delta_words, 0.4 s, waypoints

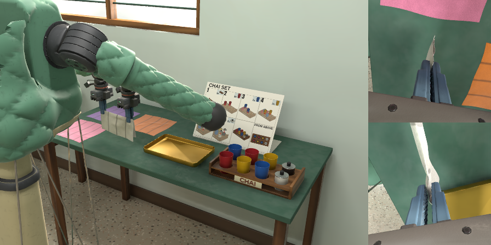R -260 700 1699, 0 100 0, 57 0 82, 8. L -409 699 1807, 0 100 0, 58 0 81, 2. Base. Camera 1626, 0 39 92, 100 -1 0

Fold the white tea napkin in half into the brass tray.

R right 0 close 1 L left 1 away 1 tipaway 0 close 2 B500500500
